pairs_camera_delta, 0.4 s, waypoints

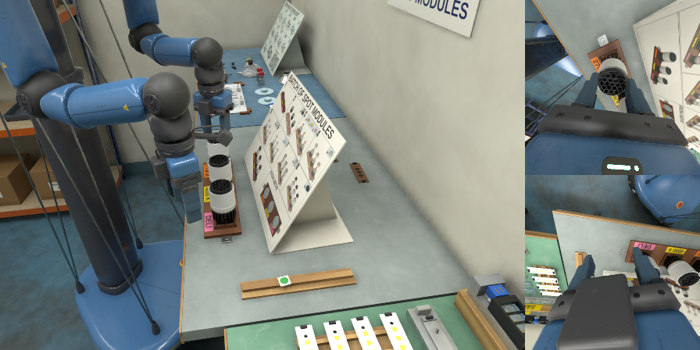R -147 57 732, 4 83 56, -46 -48 75, 71. L -127 -113 1042, 4 83 56, 90 22 -39, 48. Base. Camera 605, -4 -83 -56

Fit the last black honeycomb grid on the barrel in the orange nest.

R: position x=+0 y=+0 z=+0 | L: position x=+1 y=+6 z=+3 rotation rx=+0.0 ry=+0.0 rz=-0.1 grip=+13 | base forward=+0 left=+0 turn_left=+0.0
